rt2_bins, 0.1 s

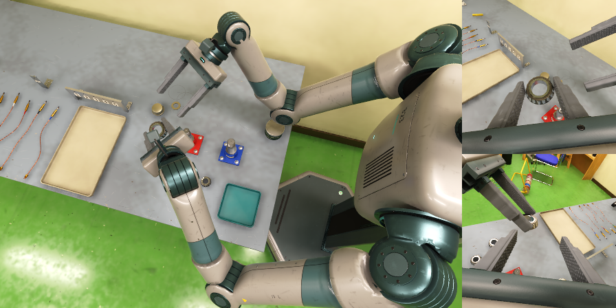R 675 -16 293, 48 68 -55, 86 -48 15, 82. L 693 69 260, 62 -53 -58, -52 -83 20, 55. Camera 370 320 1000, 12 -32 -94, -94 -34 0

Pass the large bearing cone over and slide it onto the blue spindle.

0 125 130 128 127 127 128 98 128 127 129 128 128 128 166
